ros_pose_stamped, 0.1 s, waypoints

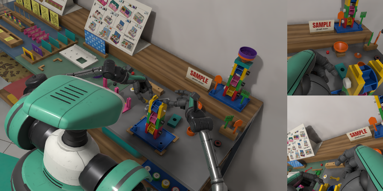R 531 -62 292, 0 93 -36, 100 0 -1, 46, tips 15 5 124, 15 88 126, 6 43 74, -10 40 66, -22 39 59. L 533 59 205, 0 -65 -76, -100 1 -1, 20, tips 15 -22 124, 16 -72 126, 6 -43 74, -10 -40 66, -21 -39 59. Base. Camera -264 -452 1079, 61 41 -67, 62 -77 10
right_pose: {position: {x: 0.5315, y: -0.0618, z: 0.2921}, orientation: {x: -0.588, y: -0.579, z: -0.396, w: 0.403}}
right_gripper: {position: 0.0461}
right_thumb: {thumb_x: 0.0148, thumb_y: 0.0047, thumb_z: 0.1244}
right_index: {index_x: 0.0147, index_y: 0.0881, index_z: 0.1257}
right_middle: {middle_x: 0.0062, middle_y: 0.0435, middle_z: 0.0740}
right_ring: {ring_x: -0.0101, ring_y: 0.0399, ring_z: 0.0660}
right_little: {little_x: -0.0216, little_y: 0.0393, little_z: 0.0594}
left_pose: {position: {x: 0.5332, y: 0.0585, z: 0.2054}, orientation: {x: 0.658, y: -0.669, z: 0.245, w: 0.242}}
left_gripper: {position: 0.0204}
left_thumb: {thumb_x: 0.0152, thumb_y: -0.0222, thumb_z: 0.1243}
left_index: {index_x: 0.0155, index_y: -0.0718, index_z: 0.1257}
left_middle: {middle_x: 0.0061, middle_y: -0.0435, middle_z: 0.0737}
left_ring: {ring_x: -0.0101, ring_y: -0.0401, ring_z: 0.0661}
left_little: {little_x: -0.0213, little_y: -0.0387, little_z: 0.0592}
base: {forward: 0.0000, left: 0.0000, turn_left: 0.000}

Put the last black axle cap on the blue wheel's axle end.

right_pose: {position: {x: 0.5314, y: -0.0615, z: 0.2918}, orientation: {x: -0.587, y: -0.581, z: -0.395, w: 0.403}}
right_gripper: {position: 0.0462}
right_thumb: {thumb_x: 0.0147, thumb_y: 0.0047, thumb_z: 0.1244}
right_index: {index_x: 0.0148, index_y: 0.0882, index_z: 0.1257}
right_middle: {middle_x: 0.0062, middle_y: 0.0435, middle_z: 0.0741}
right_little: {little_x: -0.0206, little_y: 0.0392, little_z: 0.0589}
left_pose: {position: {x: 0.5329, y: 0.0598, z: 0.2049}, orientation: {x: 0.660, y: -0.667, z: 0.247, w: 0.241}}
left_thumb: {thumb_x: 0.0153, thumb_y: -0.0222, thumb_z: 0.1243}
left_index: {index_x: 0.0154, index_y: -0.0715, index_z: 0.1256}
left_middle: {middle_x: 0.0057, middle_y: -0.0438, middle_z: 0.0734}
left_ring: {ring_x: -0.0102, ring_y: -0.0410, ring_z: 0.0659}
left_little: {little_x: -0.0206, little_y: -0.0388, little_z: 0.0586}
base: {forward: 0.0004, left: 0.0098, turn_left: 0.000}
